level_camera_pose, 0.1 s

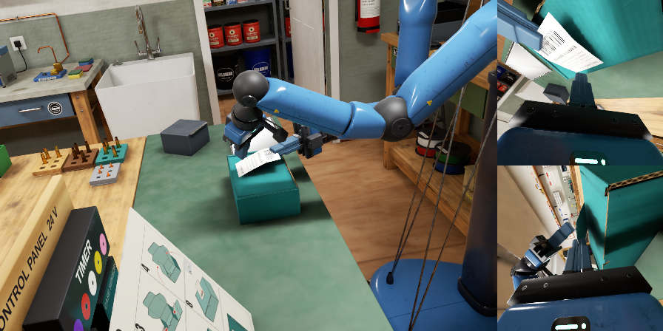R 16 486 993, -88 9 -46, 9 100 1, 0. L -72 463 959, -20 86 47, -67 23 -71, 0. Base. Camera 1493, -5 46 88, 99 11 0
R504621498412509454509600501000 L482616490480586547433523429000 B500500500

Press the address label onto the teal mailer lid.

R504624498413516454517599502000 L483624491479586547433523429000
